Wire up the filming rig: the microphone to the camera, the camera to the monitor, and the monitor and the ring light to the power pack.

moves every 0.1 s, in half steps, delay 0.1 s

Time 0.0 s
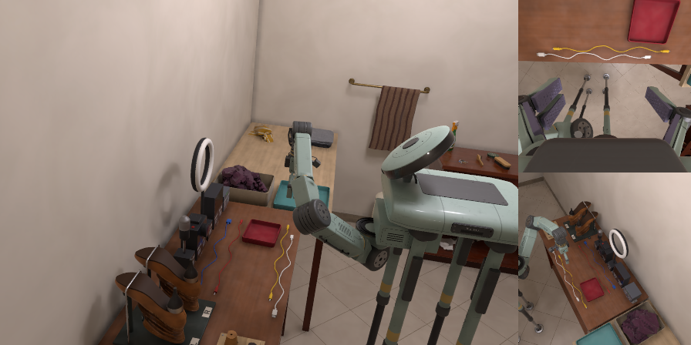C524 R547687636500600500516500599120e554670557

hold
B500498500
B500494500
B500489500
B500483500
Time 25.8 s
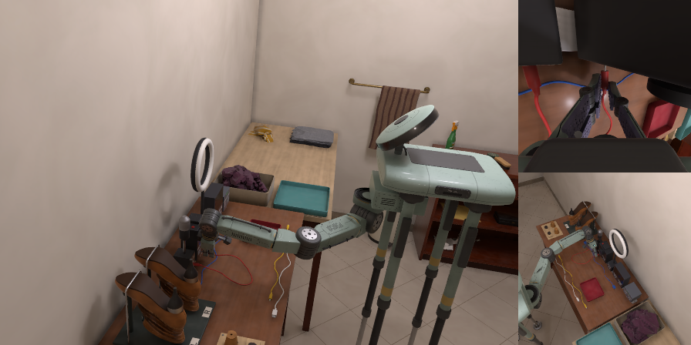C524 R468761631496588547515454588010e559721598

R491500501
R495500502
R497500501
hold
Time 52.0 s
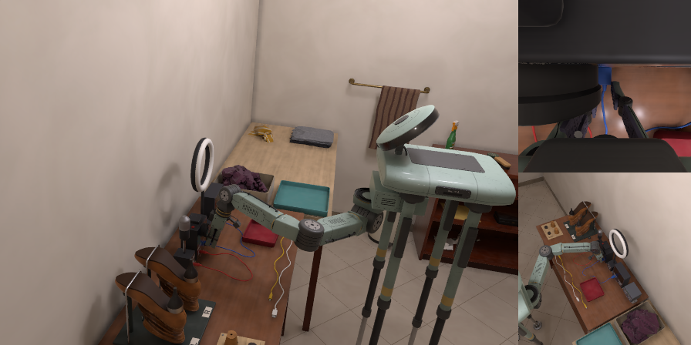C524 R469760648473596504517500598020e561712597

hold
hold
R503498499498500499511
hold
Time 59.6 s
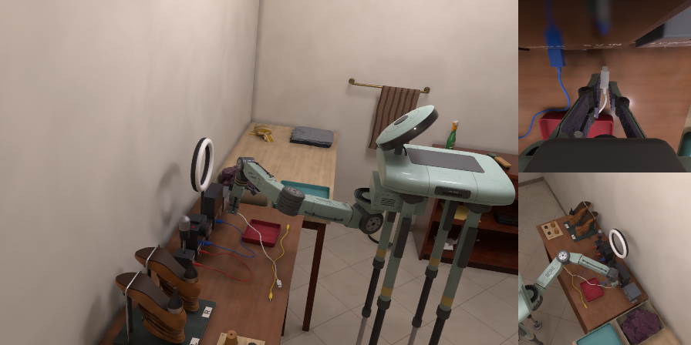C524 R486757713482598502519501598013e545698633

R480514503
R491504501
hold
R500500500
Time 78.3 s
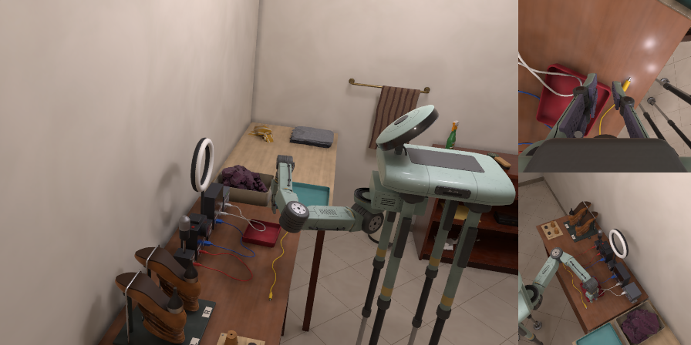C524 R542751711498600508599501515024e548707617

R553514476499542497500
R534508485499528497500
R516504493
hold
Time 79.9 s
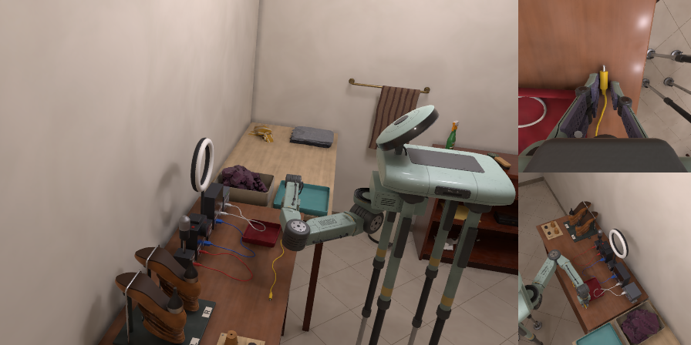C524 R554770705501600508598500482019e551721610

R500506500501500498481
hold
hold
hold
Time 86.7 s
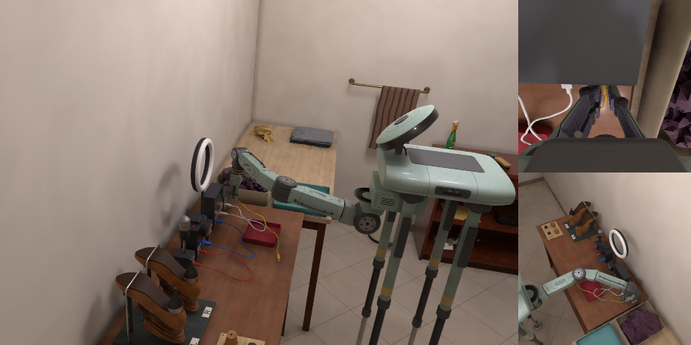C524 R485761749491600501516500599010e541706674

R481502503
R480502503501500507500
hold
R481502503
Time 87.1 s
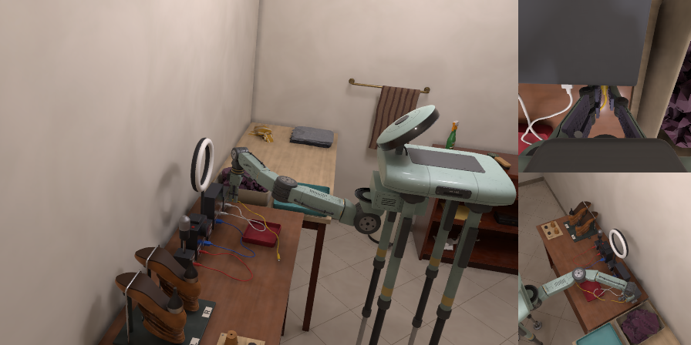C524 R485761750492600501516501599010e541706675

R486502503502500505500
R490500503503500503500
R496500500
R498500499502500501500
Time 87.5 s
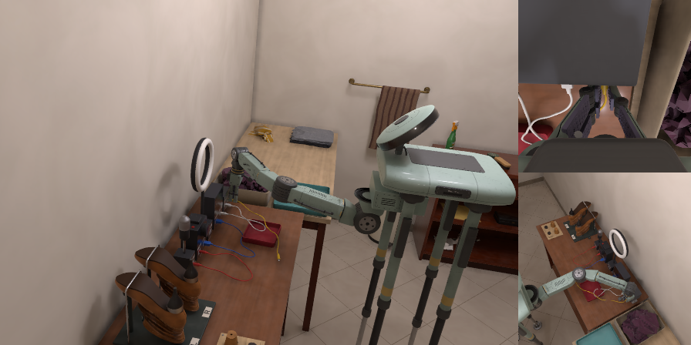C524 R485761750492600501516501599010e541706675

hold
R500500500
hold
hold
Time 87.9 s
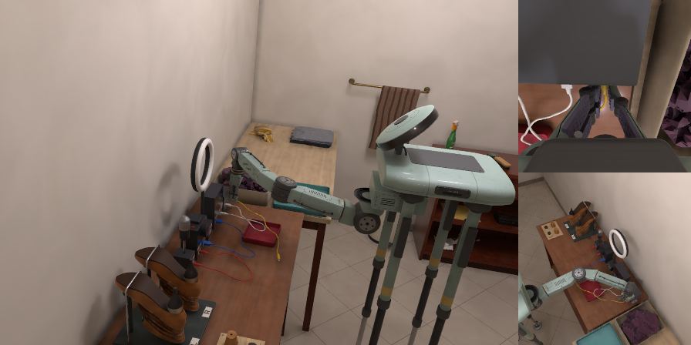C524 R485761749491600501516500599010e541706674

R497500501
R496500500
R491500501501500503500
R487502501500500504500
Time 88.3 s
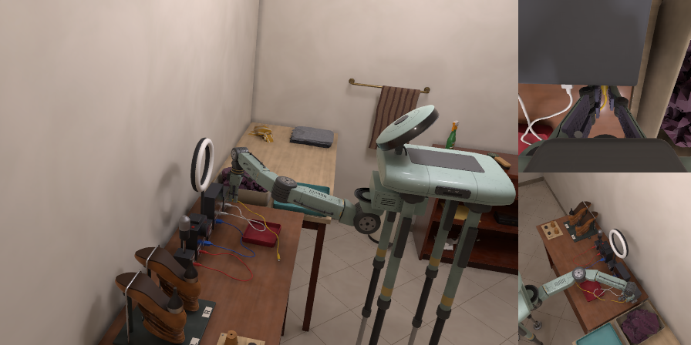C524 R485761749492600501516500599010e541706674

R481502503501500507500
R479502504
R477502504503500510500
R474502505
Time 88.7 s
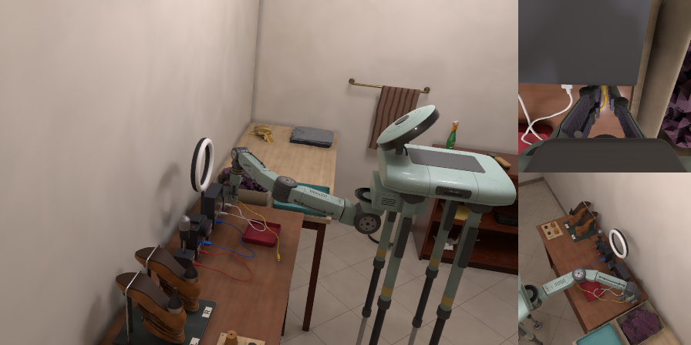C524 R485761750492600501516501599010e541707675

hold
hold
R481502503
R486502503502500505500
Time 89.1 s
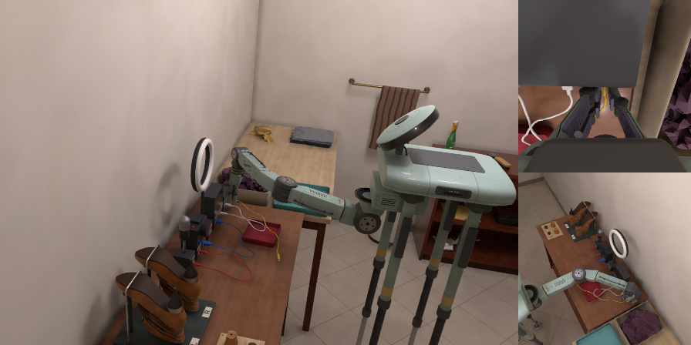C524 R485761750490600500516501599010e541707675

R491502501503500503500
R497500501502500501500e500494494
R500500500501500498500e503490499
R503500499e501496498
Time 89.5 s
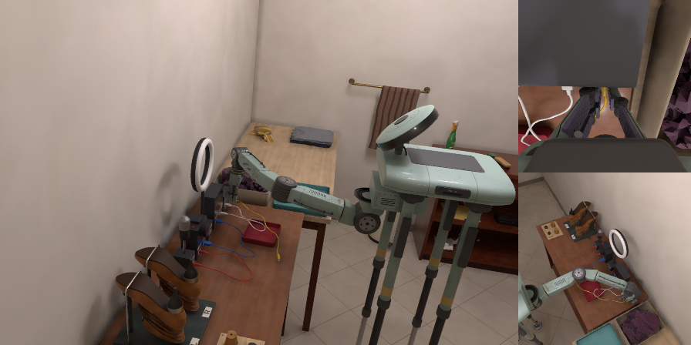C524 R485761750491600501516500599010e541706674

R504500500
hold
hold
R504500500499500497511
hold
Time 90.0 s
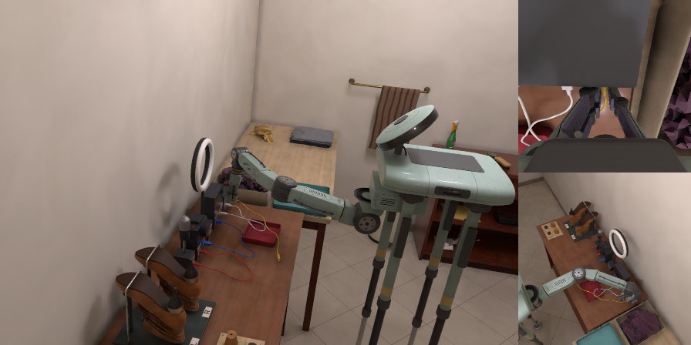C524 R485761750491600501516500599010e541706674

hold
hold
hold
hold
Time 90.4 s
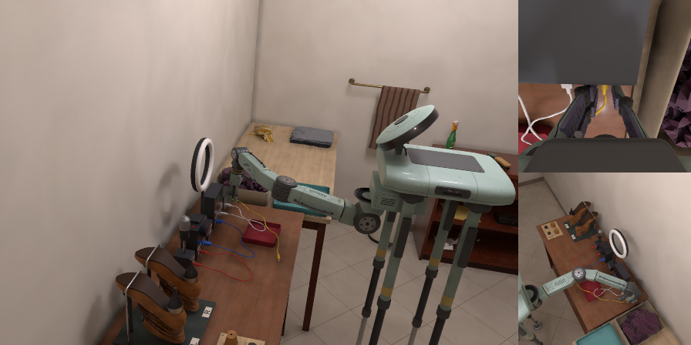C524 R485761749492600501516500599021e541706674

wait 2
R505492498
R514482497
R531470493
R550460483500496500503
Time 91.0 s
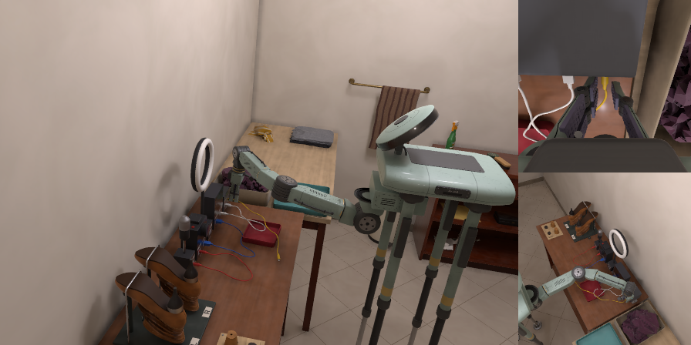C524 R488758749492600501516500599021e541705673

R561460460500484500500e502460430
R562466436500472500500
R559480412501458498500
R555490390501444498500e516470386
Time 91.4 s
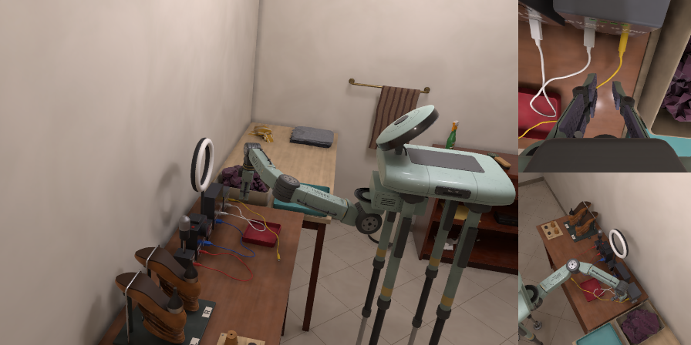C524 R501751739490600500501500600024e542697659

R551494383499440497500e526470387
R552496381499438497500e526496387
R550500380499438497500e529506389
R547502381499438497500e540496393
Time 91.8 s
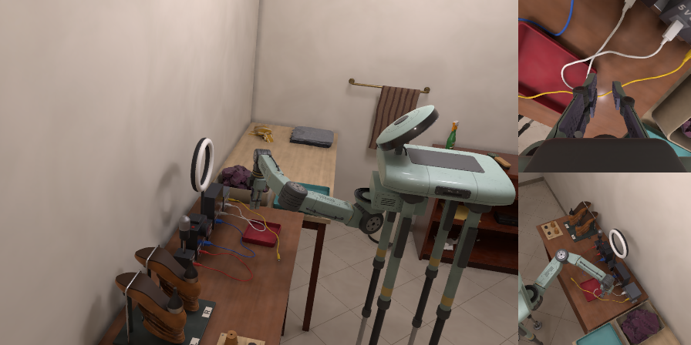C524 R512749714491600497458499591024e546693634

R549500382499438497500e554484397
R551498383501438498500e563482400
R553500379499436497500e562510398
R553502379499436497500e567520402
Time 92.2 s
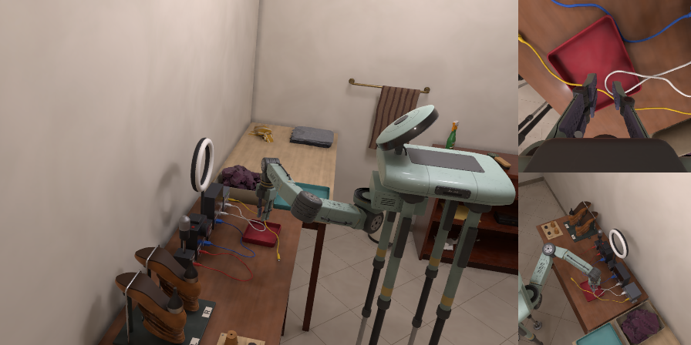C524 R523749688494600494422499562024e557690611

R549508384499440497500
R549510382499438497500
R548514390498440499500
R546516396498444499500
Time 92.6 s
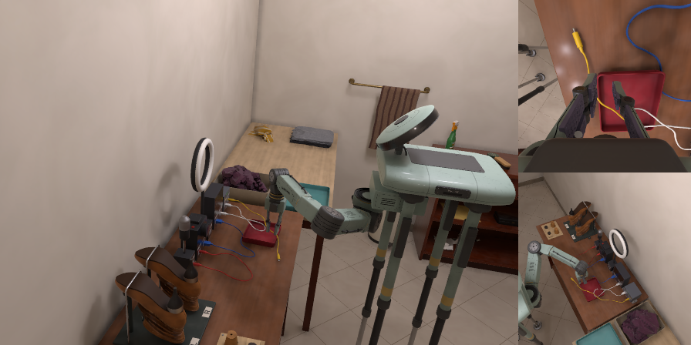C524 R534751663498600492402499522024e574693590

R534514419501458498500
R519508452501474498500
R509504478
R503502493498496499500
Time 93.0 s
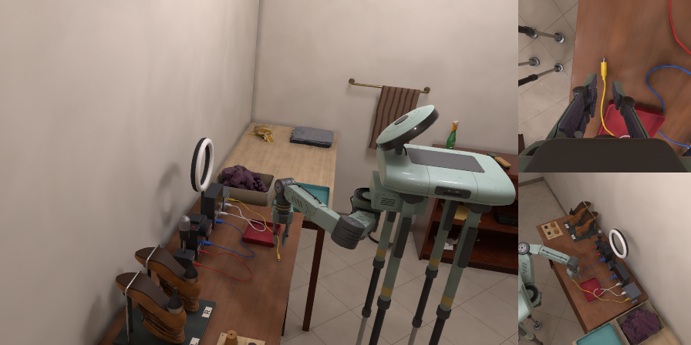C524 R540753649500600492400500496024e591695579

hold
hold
R498512499503500499500e504504495
R499530497506502500500e509518488
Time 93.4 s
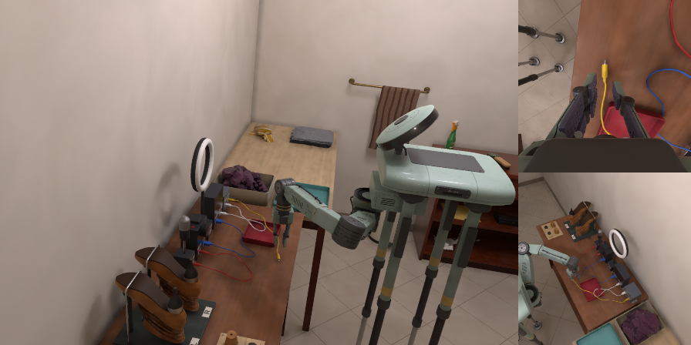C524 R540754648500600491400500494024e592695579

R499550497511502500500e511538483
R499562497513502501500e511548483
R498558499
R500546500504500501500
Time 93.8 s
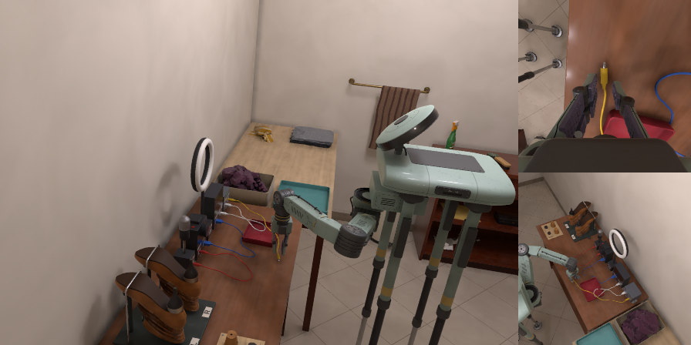C524 R540764647500600498400500495024e594702576

R500528500502500501500
R501514498
hold
hold
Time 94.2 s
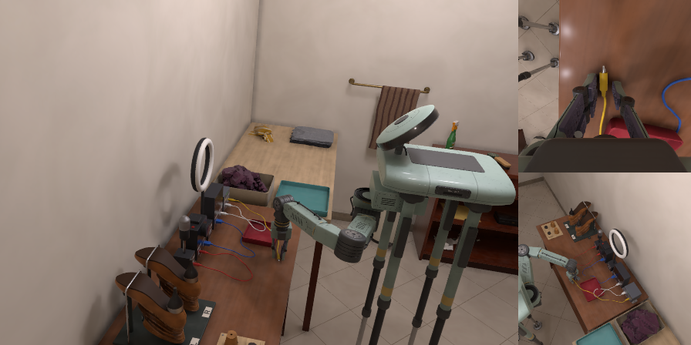C524 R540770647500600500400500495024e594706575

R500506500500500500490
R500506500500500500490
R500506500500500500490
R500504500500500500480
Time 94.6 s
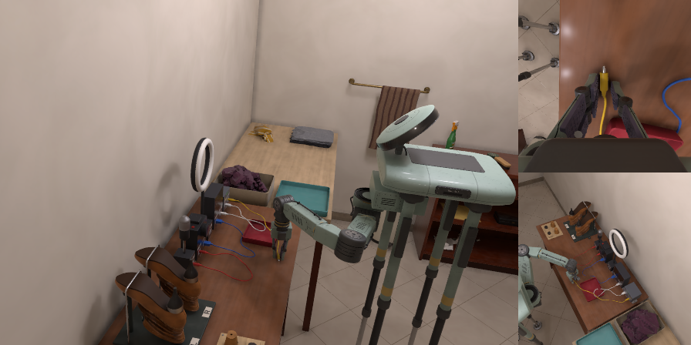C524 R540770647500600500400500495016e594706575

R500504500
hold
hold
hold
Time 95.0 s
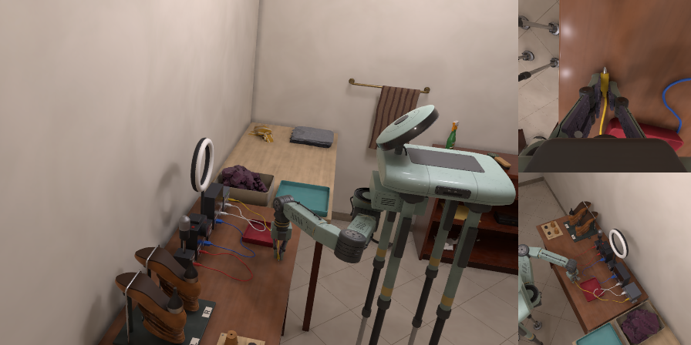C524 R540770647500600500400500495010e594706575

hold
hold
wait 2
R500490500
R497472501500502500500
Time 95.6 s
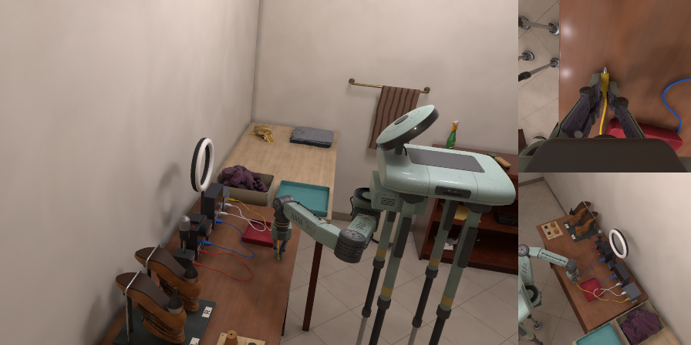C524 R540770647500600500400500495010e594706575

R495442502498504499500
R489416506498508499500e492456514
R476402512498514499500e480450522
R465398516496524499500e467454530
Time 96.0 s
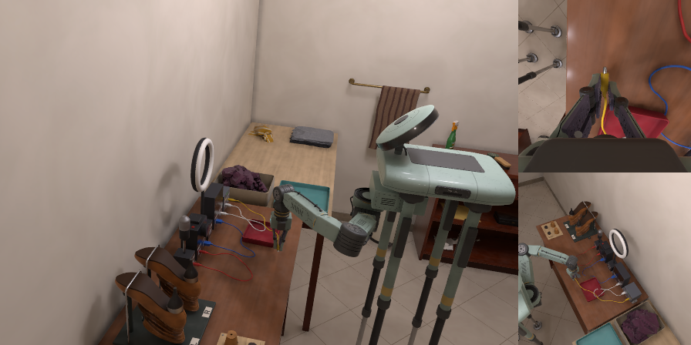C524 R538756648500600499400500500010e593700576

R454414523496538500500e453466537
R443434529497550501500
R433448533497560501500
R428460534497564503500
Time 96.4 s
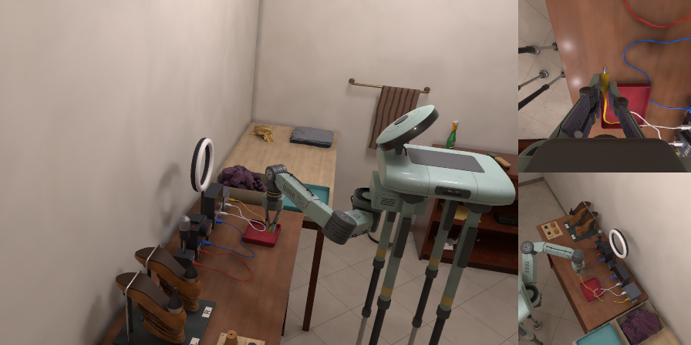C524 R528739654500600497405500530010e584693584

R429474532497566503500
R430486530497566503500e446506543
R431504528499566504500e452512539
R429520526499566504500e454524535
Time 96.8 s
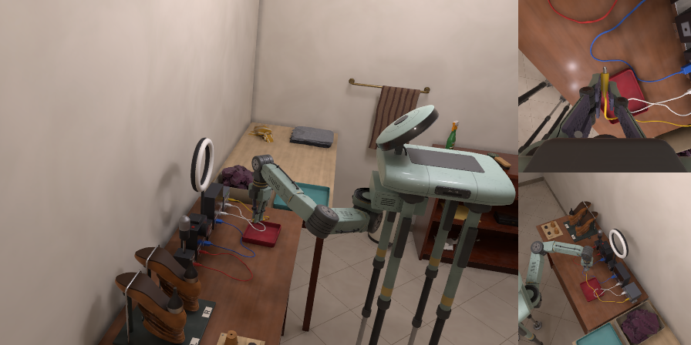C524 R512734660497600496430501572010e570694594

R428534525499566504500e457532532
R429540526499566504500e459534533
R430550524500566504500e465538527
R429560521500564504500e468542526
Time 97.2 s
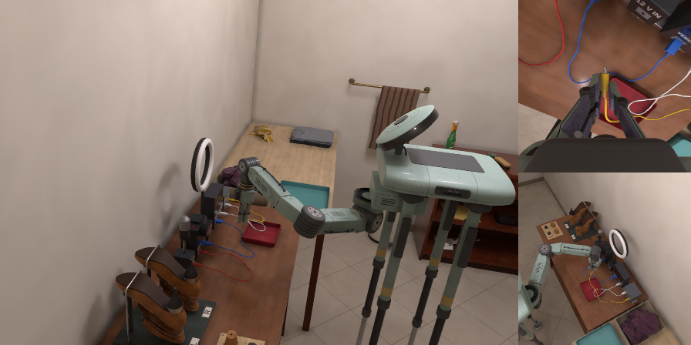C524 R497741666494600498473501596010e560700601

R429576517500556504500e471548525
R431584516500546506500e473548526
R437572513500532504500e476540527
R446552511500518504500e478528528
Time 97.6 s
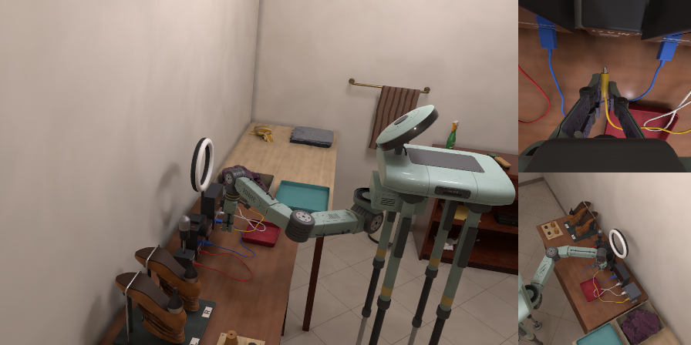C524 R482756670491600501512500599010e553710608

R463530507e486516520
R480514503e494508509
Re499500502
R498502499500500500500
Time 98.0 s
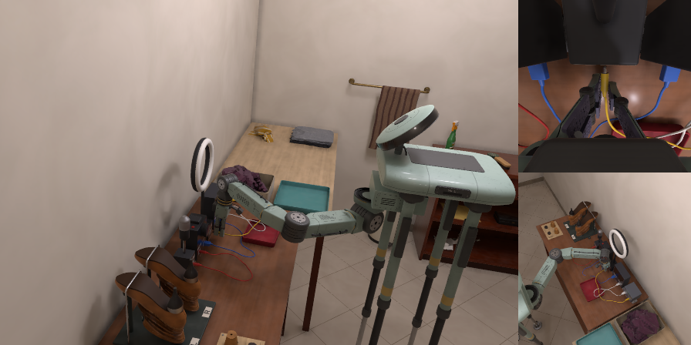C524 R475762671490599502517500599010e550714613

hold
R500500500
hold
R497500501
R493500501
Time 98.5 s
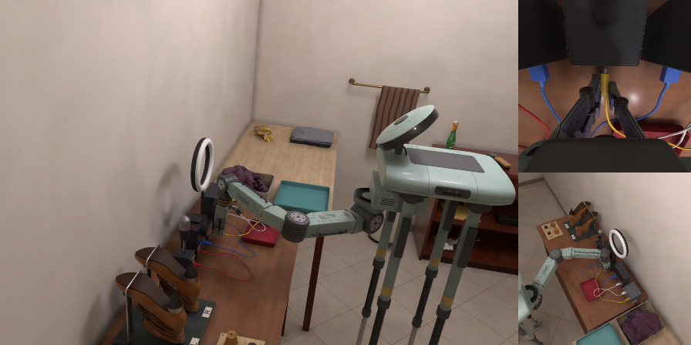C524 R475762671490599501517500599010e550714613

R488500502
R487500501
R489500500
R490502503
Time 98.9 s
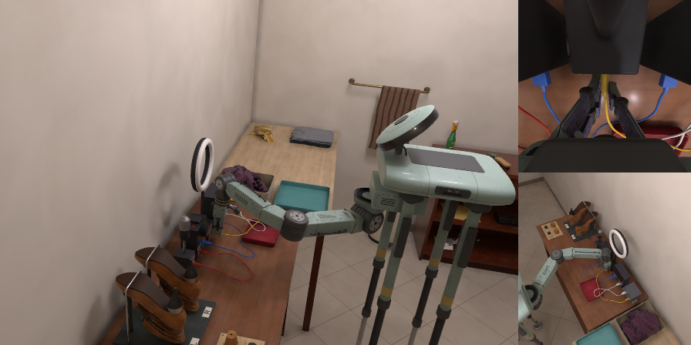C524 R473762671490600501517500599010e549714615

R493502501501500503500
hold
hold
hold
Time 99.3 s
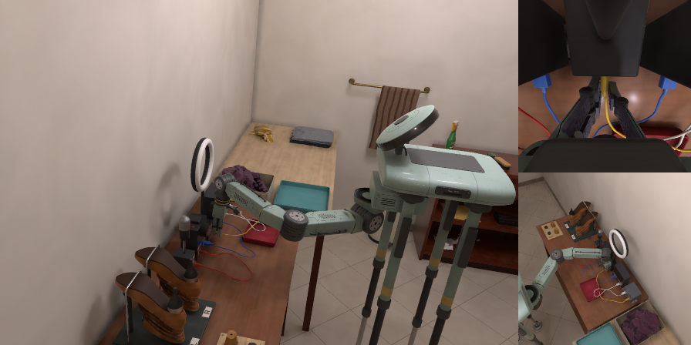C524 R472762671490599502517500599010e549714615

R490502503
R486502503500500504500
R483502504
R479504504502500505500
R479504504502500505500
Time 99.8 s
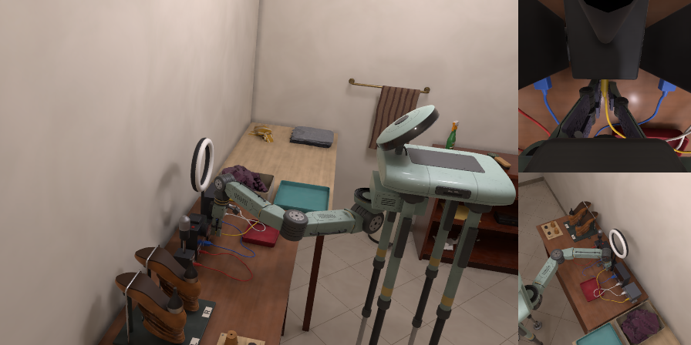C524 R471762672489599502517500599010e548714616

R479504504501500507500
R477504504
hold
R479504504
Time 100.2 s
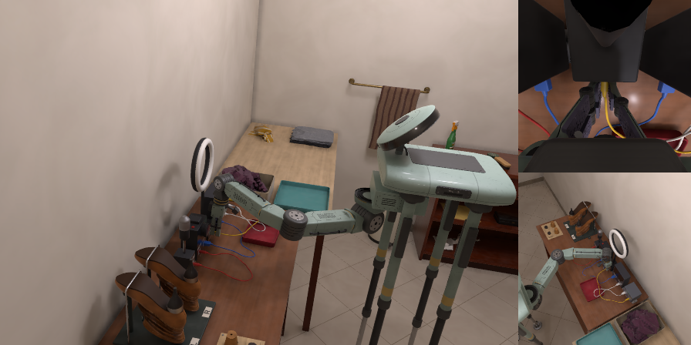C524 R471762672489599502517500599010e548714616

R486502503
R490502503500500504500
R497502501500500500500
R502500501
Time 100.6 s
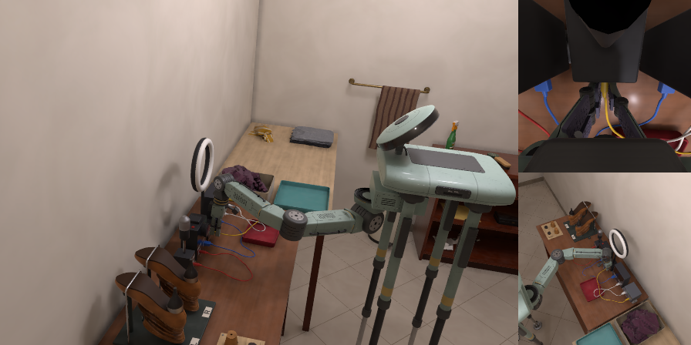C524 R471762672489599501517500599010e548714616

R502500501501500498500
hold
hold
R502500501500502500512
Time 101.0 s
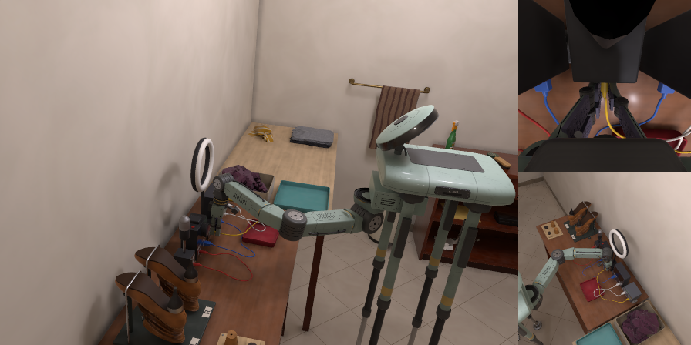C524 R471762672490599502517500599010e548714616

hold
hold
hold
hold
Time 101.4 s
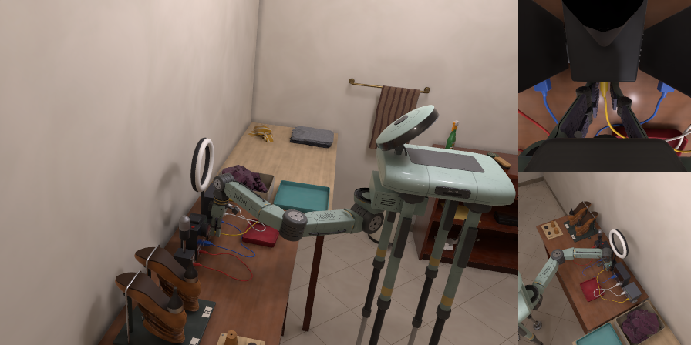C524 R471762672490599502517500598021e548714616

hold
R507492499
R516484498
R532470496e513480479
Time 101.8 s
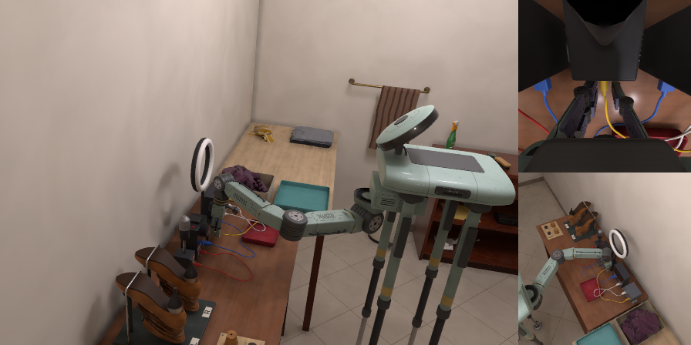C524 R472761672490599502517500598022e548714616

R548460500500498500507e521476470
R555460524e513476484
R551470555e500482506
R542482590499502497500e480488539
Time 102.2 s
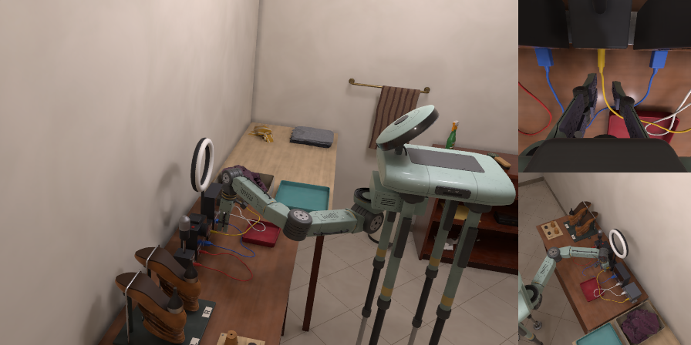C524 R481754673489599502516500599027e551710611

R528492613e467492567
R524498628e463494582
R522498627501500498500e468492586
R524498624e473490588
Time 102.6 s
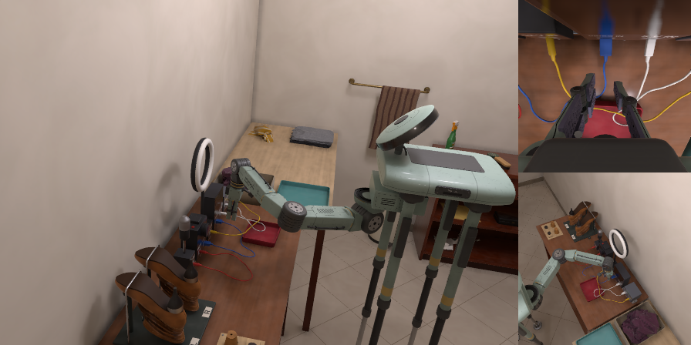C524 R488751696490600501517501598029e546707623

R522498623e478492592
R516500616e482496594
R509504602e486502589
R489514575e490510574
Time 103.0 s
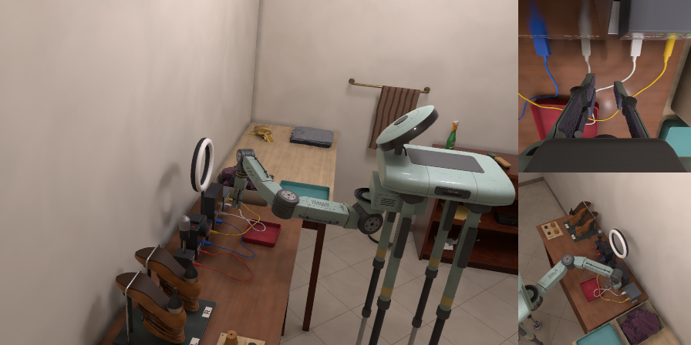C524 R492751723491600501517501598029e540706644

R471524546500502500500e495514556
R462528519e497516535
R466528510502500501500e497516523
R473526504e500510511
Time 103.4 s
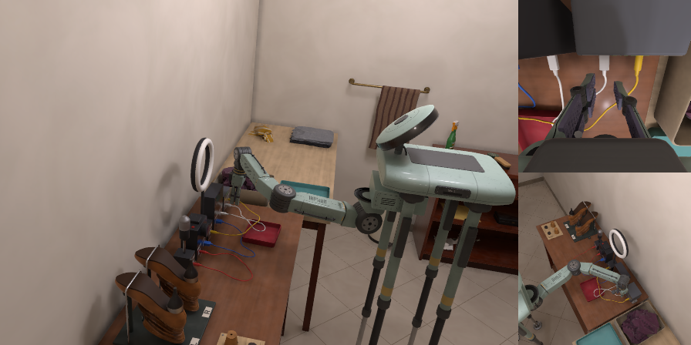C524 R489754734492600501518501598029e539708658

R480522501e500508506
R487514501e500506504
R493508501500500500471e500504504
R497504501e499506504
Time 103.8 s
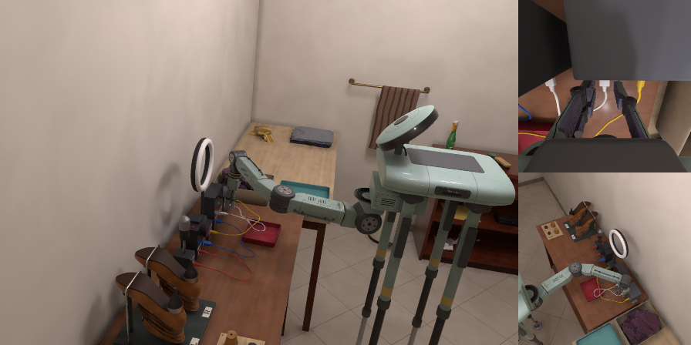C524 R483760735492600502518500598029e539710660

Re500500500
hold
hold
hold
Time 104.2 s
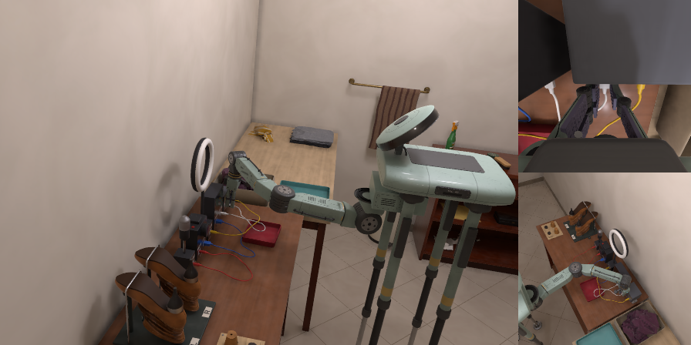C524 R483760735492600501518500598016e539710661

hold
hold
hold
hold
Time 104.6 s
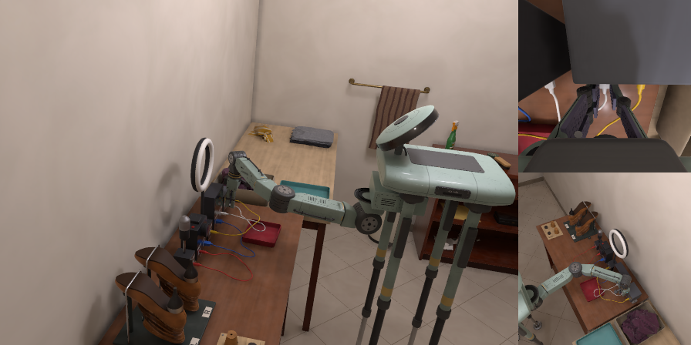C524 R483760735492600501518500598016e539710661

R497500501
R493500501501500503500
R488502504502500505500
R481502503501502507500
R479502504501502507500
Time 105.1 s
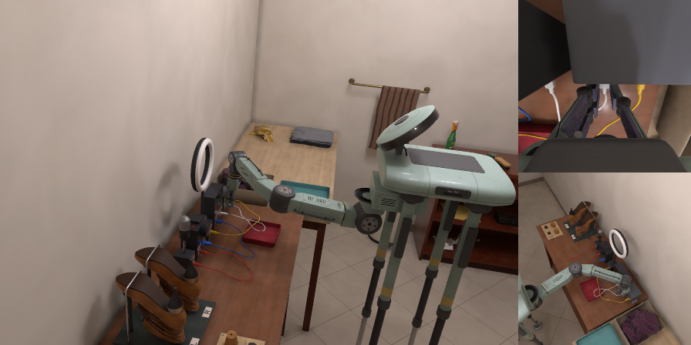C524 R483760735491600501517500598016e539710661

R476502506503500508500
hold
hold
R481502505
R483502504503502508500
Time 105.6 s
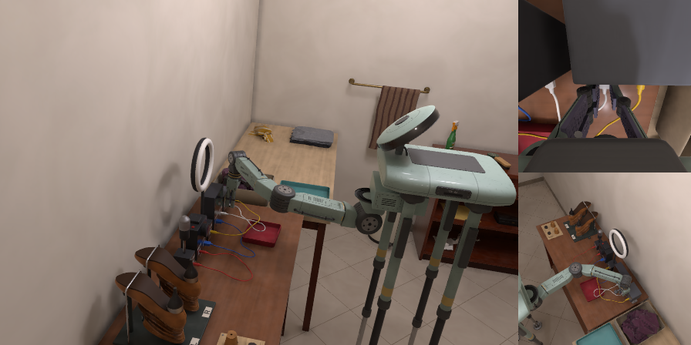C524 R483760735492600501517501599016e539711662

R490502503502502505500
R496500500501502503500
R500500500502502501500
R502500501
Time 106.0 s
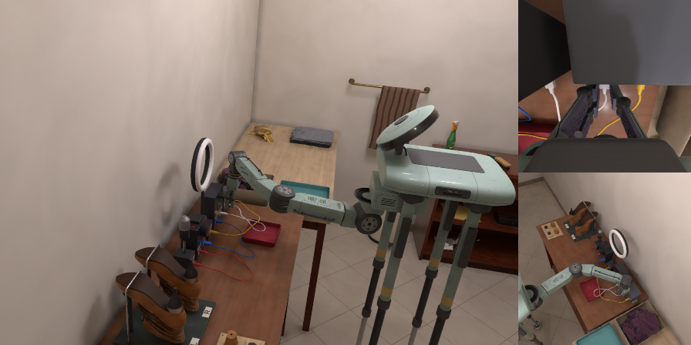C524 R483760735491600501517501598016e539711661

R502500501500502500500
hold
hold
R502498501501500498511
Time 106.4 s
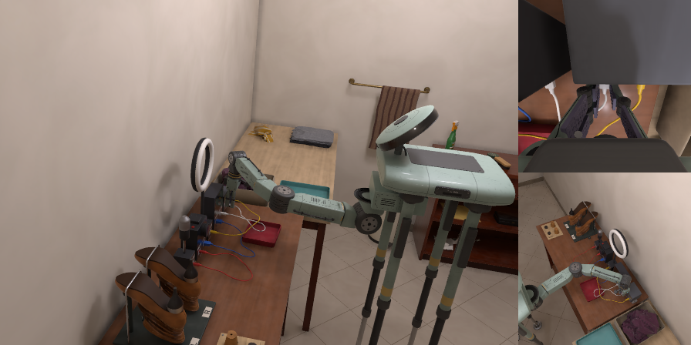C524 R483760735491600501518500598016e539711660

hold
hold
hold
hold
